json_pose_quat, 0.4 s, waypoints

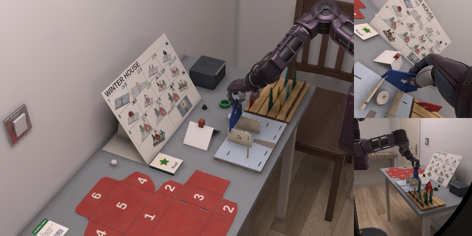R 507 59 154, 10 -5 -99, 97 24 8, 0, tips 12 32 105, 20 43 105, 5 44 105, -8 35 47, -18 35 43. Base. Camera -381 1155 1242, 57 -53 -63, -71 -71 -5
{"arm": {"position": [0.507, 0.059, 0.154], "rotation": [0.054, 0.616, 0.786, 0.009], "gripper": 0.000, "thumb": [0.012, 0.032, 0.105], "index": [0.020, 0.043, 0.105], "middle": [0.005, 0.044, 0.105], "ring": [-0.008, 0.035, 0.047], "little": [-0.018, 0.035, 0.043]}, "base": [0.000, 0.000, 0.000]}

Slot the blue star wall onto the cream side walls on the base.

{"arm": {"position": [0.508, 0.059, 0.139], "thumb": [0.014, 0.045, 0.100], "index": [0.018, 0.037, 0.103], "middle": [0.004, 0.038, 0.102], "ring": [-0.008, 0.036, 0.047], "little": [-0.018, 0.034, 0.043]}}
